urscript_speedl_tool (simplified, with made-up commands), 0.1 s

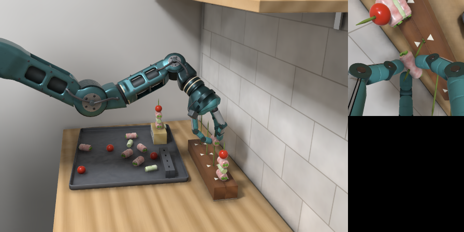R 132 441 1020, 38 93 -1, -56 24 79, 15, tips 0 -12 150, 20 12 153, -11 6 150. Base. Camera 587, 0 35 94, 100 -1 0

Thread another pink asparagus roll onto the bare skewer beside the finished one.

speedl(in_tool([0.042, 0.042, 0.145, 0.00, 0.00, 0.00]), a=5)
rq_move(254)
set_thumb([0.000, 0.000, 0.000])
set_index([0.000, 0.000, 0.000])
set_middle([0.000, 0.000, 0.000])
set_base([0.000, 0.000, 0.00])
